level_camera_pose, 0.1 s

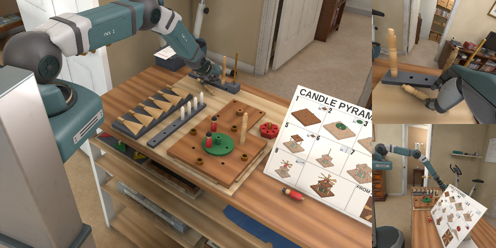R 87 796 1264, -17 92 35, 89 0 45, 14, tips 15 27 124, 15 67 125, 6 44 74. Base. Camera 843, 0 63 78, 100 1 0
R522699566483592535589500545014t500500500i500500500m500500500 B500500500

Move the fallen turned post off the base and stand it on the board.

R522702566
